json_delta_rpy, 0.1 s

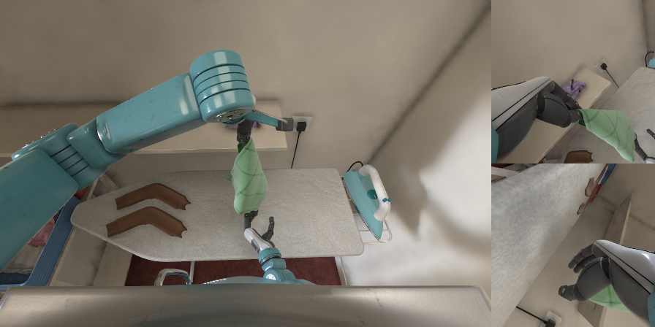R 372 -61 976, 89 -36 -27, 37 93 0, 41, tips 15 19 124, 21 75 126, 4 75 126. L 417 3 1338, 0 0 -100, -99 10 0, 0, tips 18 -41 124, 22 -50 125, 6 -41 122. Base. Head 0 54. Camera 84 0 1698, 58 0 -81, 0 -100 0

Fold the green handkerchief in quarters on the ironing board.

{"right": {"position": {"x": 2.0, "y": 2.0, "z": 0.0}}}
